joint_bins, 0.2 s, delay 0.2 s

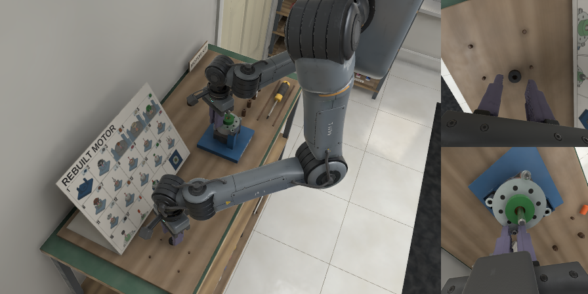R joints 3 -2 -57 87 58 -92 114, 309 29 124, 0 0 -100, -91 41 0, 13. L joints -18 -6 36 98 -30 -78 -121, 252 408 58, 0 0 -100, 91 -41 0, 37. Torso joints 651. Base. Camera -37 849 1087, 23 -59 -78, -90 -44 6

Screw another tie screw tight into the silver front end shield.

128 128 128 128 128 128 128 19 128 128 128 128 128 128 128 99 128 128 128 128
